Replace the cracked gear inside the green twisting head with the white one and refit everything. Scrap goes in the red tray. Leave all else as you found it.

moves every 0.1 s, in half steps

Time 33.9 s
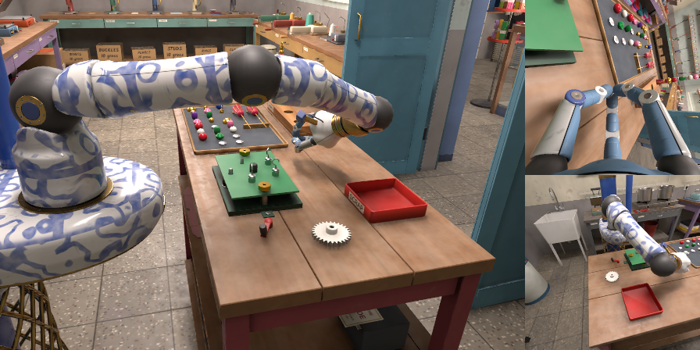C525 R524595503442549566549456575000t500492646i508505646m494503646e496537420

R501506497527500523500
R499504498518500515500
R497506499510500509500
R498510501
R499514503
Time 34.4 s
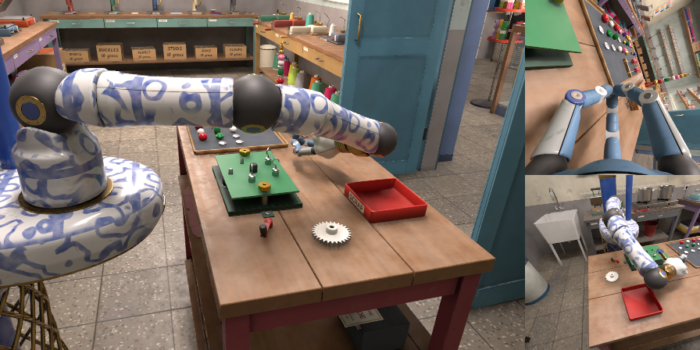C525 R524597503437531572555452569000t500492646i508505646m494503646e497548421

R498516501
R497516499
R500514500
R500508500
R500504500
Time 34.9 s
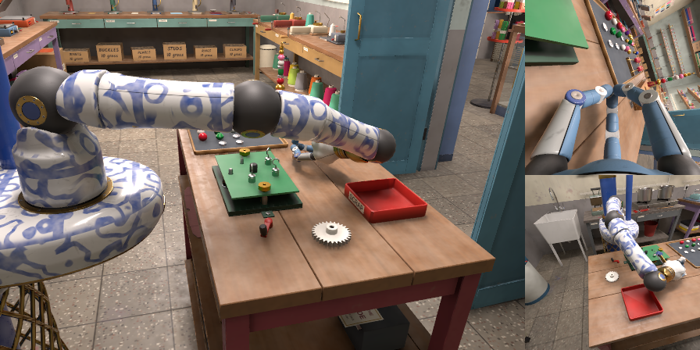C525 R524600503437531571555452569000t500492646i508505646m494503646e497551422

hold
hold
hold
R500500500
R500502500
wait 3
R500500500
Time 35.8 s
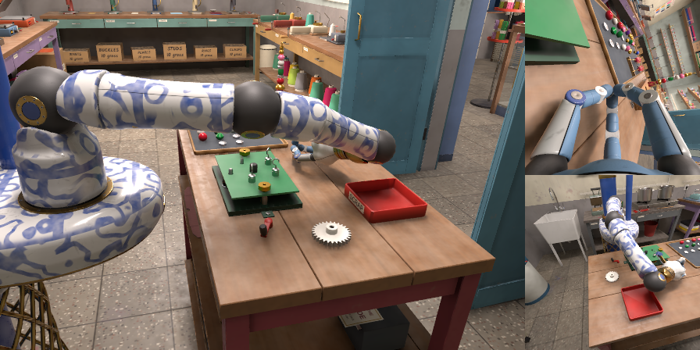C525 R524601503437531571555452569000t500492646i508505646m494503646e497551422

R500502500
hold
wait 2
R500500500
R500502500
hold
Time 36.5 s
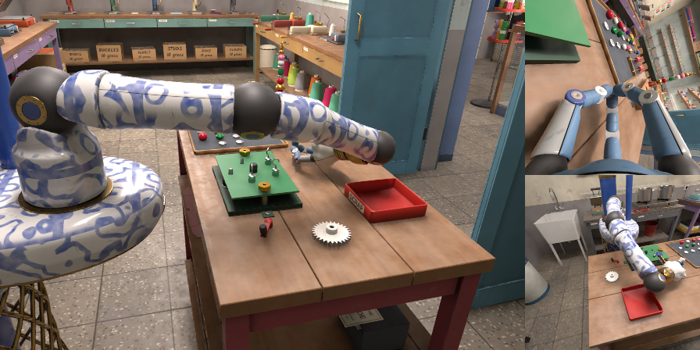C525 R524601503437531571555452569000t500492646i508505646m494503646e497552422

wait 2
Rt500503499i498498498m502499499
Rt500500501i499500500m501500500
Rt500499500i501500500m499500500
Rt500498499i501501500m498501500
Rt500498499i502501500m498501500
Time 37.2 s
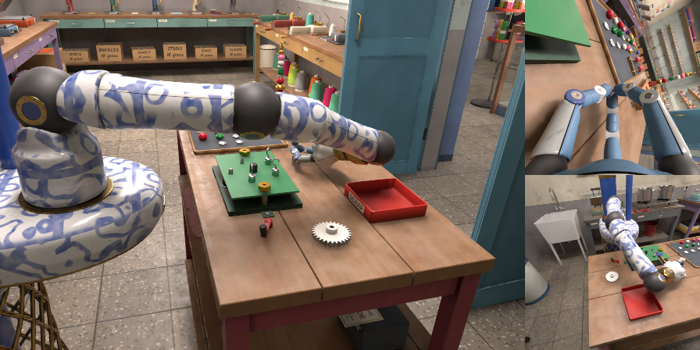C525 R524602503437531571555452569003t500490646i509506646m493503646e497552422

Rt500497500i503501500m497502500
Rt500496500i504502500m495503500
Rt500496500m495503500
Rm496503501
Rt500499501i501501501
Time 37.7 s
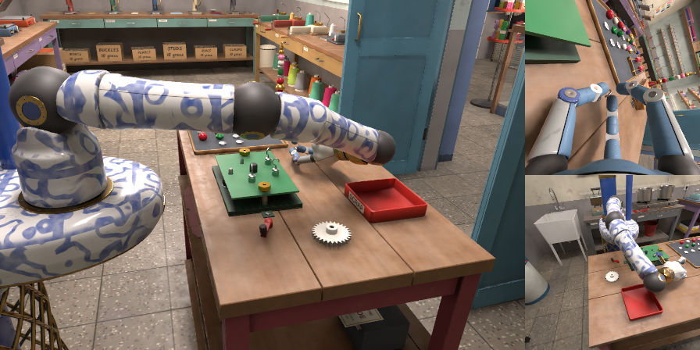C525 R524602503437531571555452569014t500485646i513508646m487507646e497552422

hold
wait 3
R498498501t500495500i504502500m495503500
Rt500489500i509505500m490506500
R500498500t500487500i512506500m488507500
R503496497i509505500
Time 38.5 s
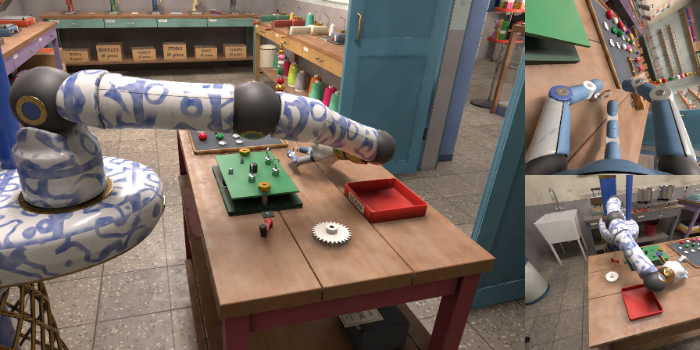C525 R524601503437531571555452569033t500475647i521512647m479512647e497552422

R513486483
R524478471
R528476469499500498500
R523478475496500495500
R512478485483500487500
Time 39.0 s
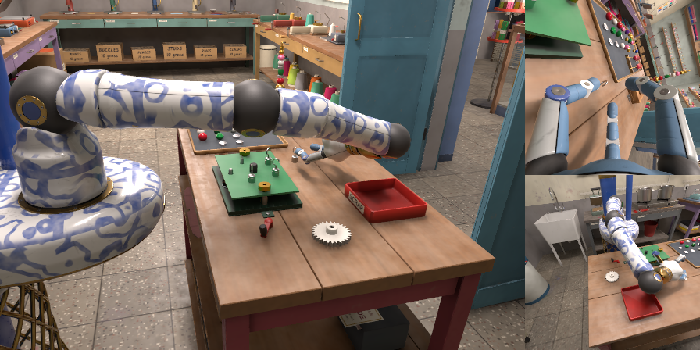C525 R530596496438535571554453570044t500471647i526515647m474515647e497551422

R502478495471500476500
R496478501466500469500
R495480504464500468500
R491484510464500468500
R486488515464500468500
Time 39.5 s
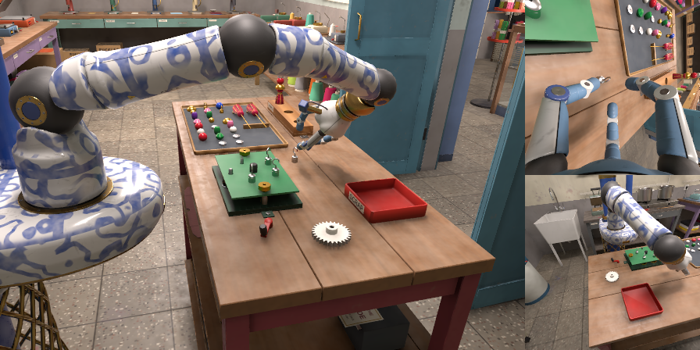C525 R529592497453570554542464583044t500470647i526515647m474515647e493525421

R484494516464500468500
R482500517462500469500
R483502518462500471500e465438546
R483502518464500470500
R484502516464498470500
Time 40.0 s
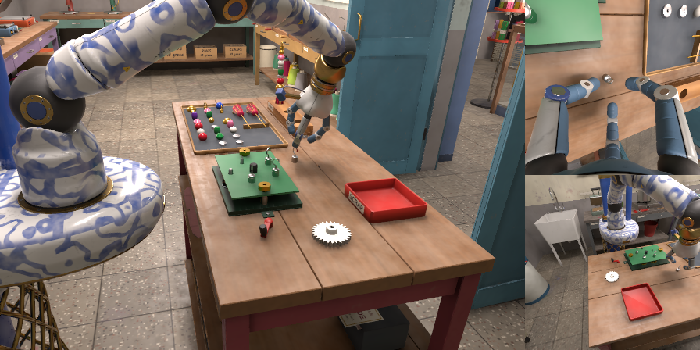C525 R526593500478594525534483592044t500470647i526515647m474515647e484506432

R482504517464498468500
R482504517464500468500
R484504516467500471500
R491502510479500482500
hold
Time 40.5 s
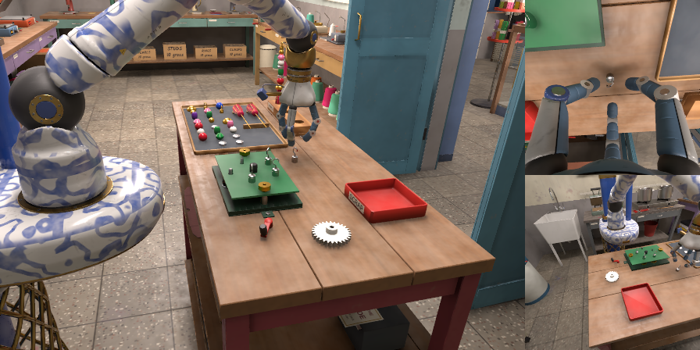C525 R523593503500600500532500595044t500470647i526515647m474515647e474498447

hold
R500500500
hold
hold
hold
R497482497
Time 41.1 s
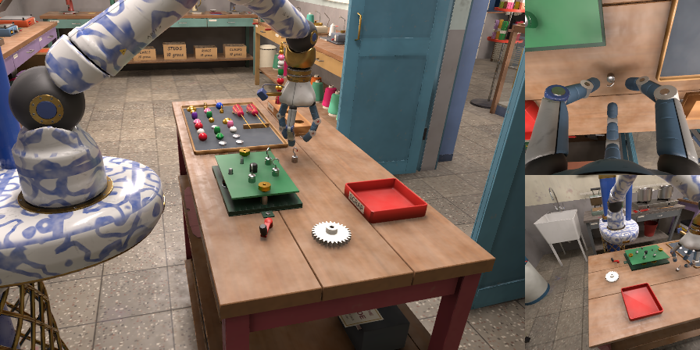C525 R523593503500600500532500595044t500470647i526515647m474515647e474498448

R495464491
R481450470500494500500
R467450448500490500500
R454464427500488500500
R446484417498486501500
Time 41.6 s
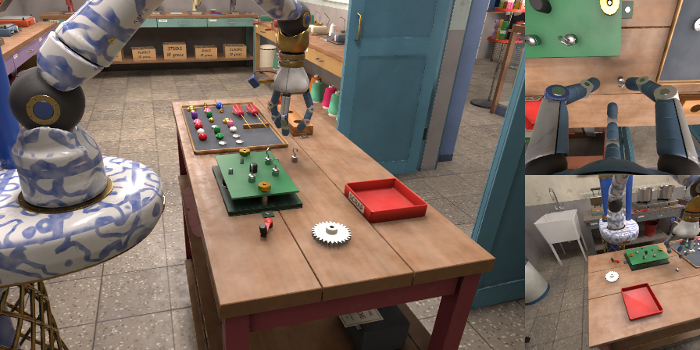C525 R517583493501600500526499596044t500470647i526515647m474515647e466486439

R446498417498486501500
R451508424498488501500
R464516445498492501500
R480520467499494503500
R492514484
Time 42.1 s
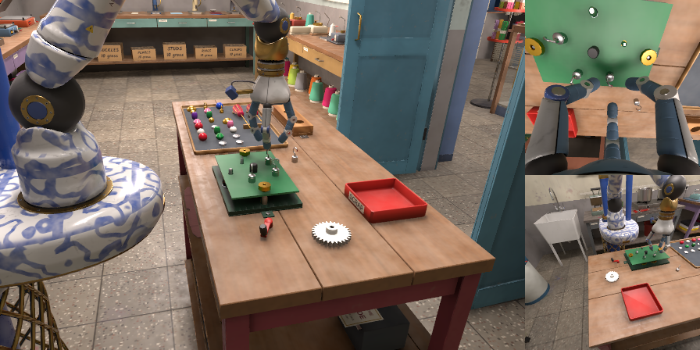C525 R506585477501600500517500598044t500470647i526515647m474515647e457477429

R498504494500500500500
hold
hold
hold
R500512500t500506500i495497500m505497500
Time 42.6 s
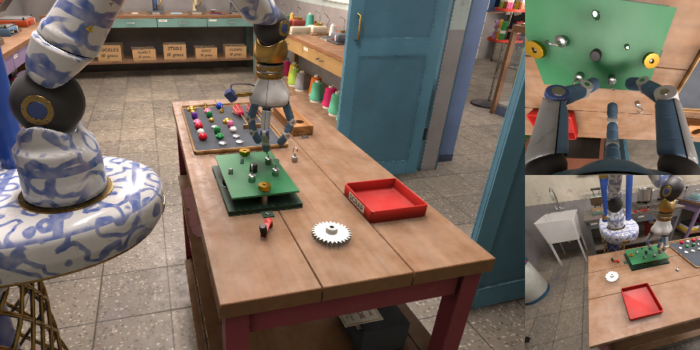C525 R505586475500600500517500599044t500470647i526515647m474515647e457477429

R500524500
R500534500t500506500i495497500
R498536501t500504500i495497500m505497500
R498534501t500504498i496497498m504498498
R500528500500500500500t500501500i498499500m502499500
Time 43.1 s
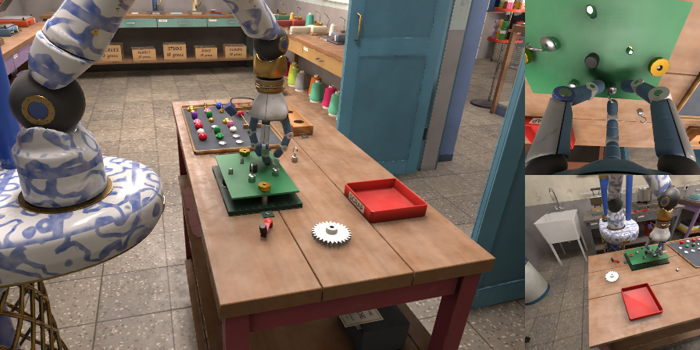C525 R505594476500600500517500599029t500478647i519511647m480511647e461480431

R500518500m501499500
R500508500
R500502500
hold
hold
Rt500506500i495497500m504498500
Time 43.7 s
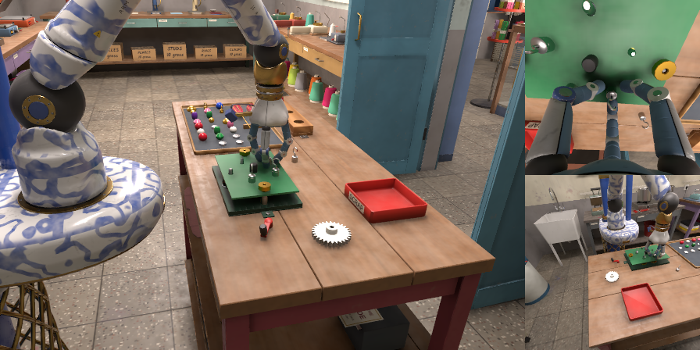C525 R505597476500600500517500599026t500479647i518511647m482510646e462481431

hold
Rm504498500
Rt500503499i495497498m504498499
Rt500501500i499499500m502499500
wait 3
Ri497499500
Ri495497500
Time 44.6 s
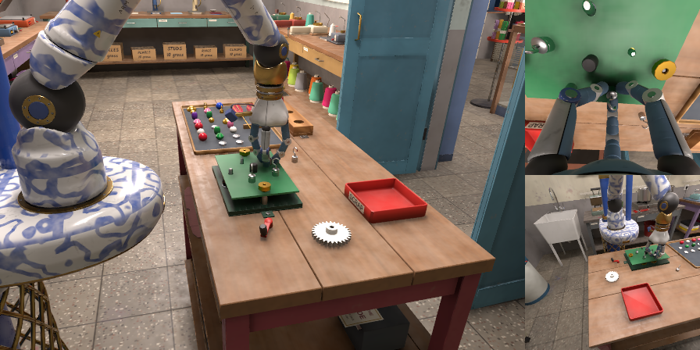C525 R505597476500600500517500599015t500484647i513507647m486508647e462481431

hold
Rt500506497i494496496m506496497
Rt500517491i481489486m520489487
Rt500526484i470483474m531483476
Rt500526484i470483474m531482475
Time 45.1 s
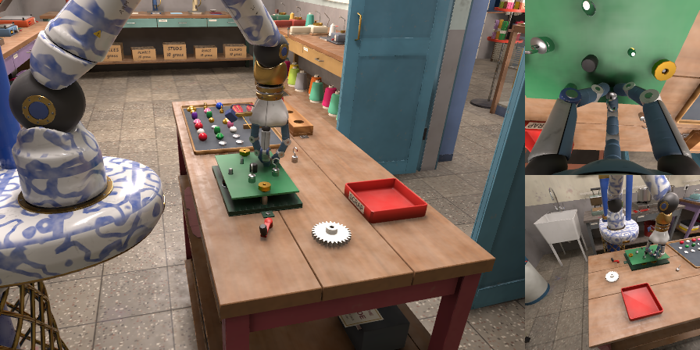C525 R505597476500600500517500599009t500487646i509505646m488507646e462481431

Rt500520489i477487483m524485483
Rt500519489
R500496500
R500494500
R500492500
R499490498t500522487i473485479m527483479
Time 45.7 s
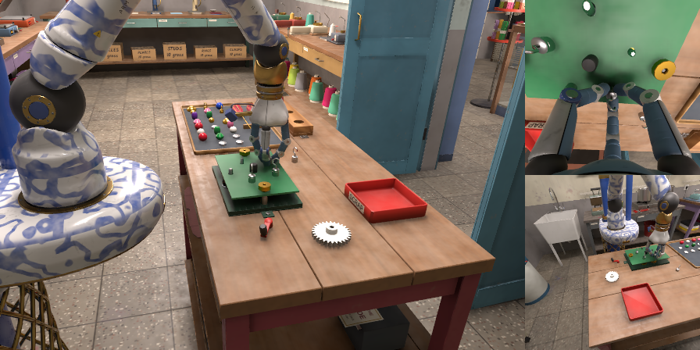C525 R505597476500600500517500599009t500487646i509505646m488508646e462481431

R499490498t500524484i471484475m529481475
R500494500t500519489i476487482m524484482
Ri477487483
hold
hold
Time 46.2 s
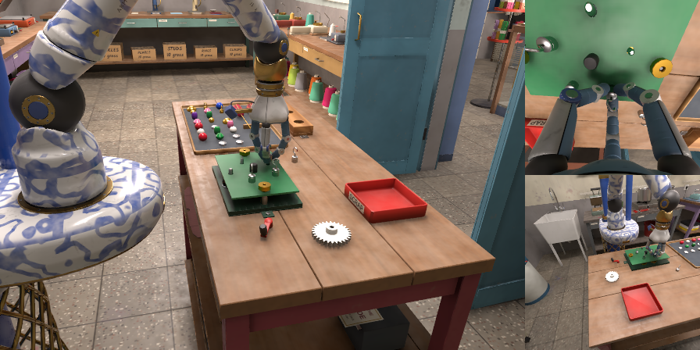C525 R505595476500600500517500599009t500487646i509506646m488507646e461481431

Rt500515492i481489487m519487487
R500496500t500512494i485492490m515489490
R500490500t500510495i487493492m513490492
R500484500t500509496i489494494m511492494
R499484498t500509496i491495495m510493494
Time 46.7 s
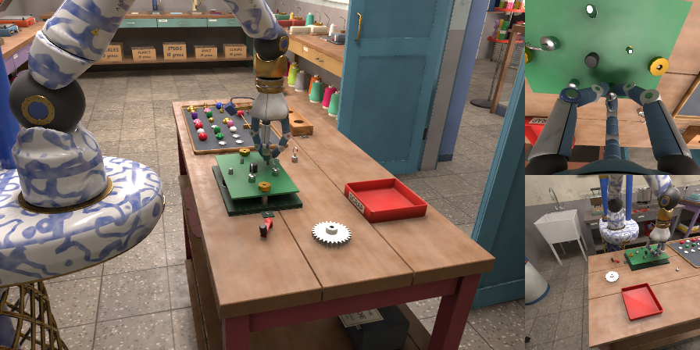C525 R505593476500600500517500599010t500486646i509506646m487507646e460480431

R499488498t500508497i492496496m510493495
R500494500m509494495
Rt500507496i493496496
Rt500507496
Rt500507497m508494496
